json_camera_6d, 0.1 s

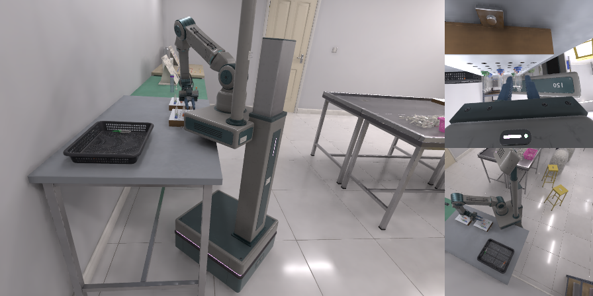R -186 -239 1397, 23 82 -53, 95 -6 32, 26. Base. Camera 465, 8 -90 -43
{"arm": {"position": [-0.186, -0.239, 1.397], "rotation": [-0.228, 0.573, 0.787, 0.947, -0.058, 0.316], "gripper": 0.026}, "base": [0.000, 0.000, 0.000]}

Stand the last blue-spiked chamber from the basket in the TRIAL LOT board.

{"arm": {"position": [-0.186, -0.239, 1.397], "rotation": [-0.228, 0.573, 0.787, 0.947, -0.058, 0.316], "gripper": 0.028}, "base": [0.000, 0.000, 0.000]}
